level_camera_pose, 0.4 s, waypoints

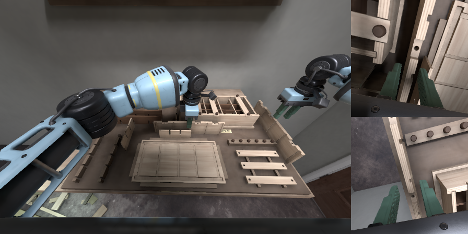R 461 353 363, -1 100 1, -100 -1 2, 34. L 61 394 360, 0 100 0, -2 0 -100, 28. Base. Head 0 45. Camera 1368, 0 71 71, 100 0 0
R615588341499600501400499502034 L515599340500600500498500400028 B500500500 E500500

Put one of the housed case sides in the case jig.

L515601340500600500498500400028 E501500
